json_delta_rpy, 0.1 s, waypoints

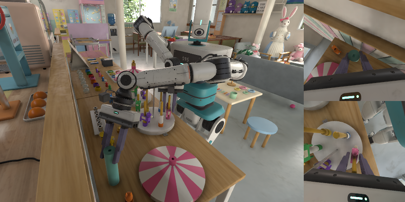R 300 55 84, 0 0 -100, -79 62 0, 38. L 716 225 133, 44 24 -86, 48 -88 0, 39. Base. Camera 826 596 549, -53 -70 -48, -81 59 2

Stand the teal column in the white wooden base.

{"right": {"position": {"x": 0.1, "y": 0.1, "z": 72.6}}, "left": {"position": {"x": 0.0, "y": 0.0, "z": 3.0}, "grip": 0.23}, "base": {"forward": -0.4, "left": 0.1, "turn_left": 0.0}}
